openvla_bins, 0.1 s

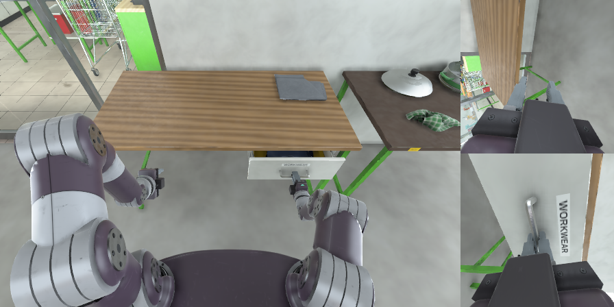R 331 111 1061, -1 -66 75, 0 -75 -66, 11. L -267 90 776, -1 -8 100, 0 100 8, 43. Base. Head 0 52. Camera 974, 0 -62 -78

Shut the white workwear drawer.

128 122 133 128 128 128 19 128 128 128 128 128 128 116 128 128 128 128 128
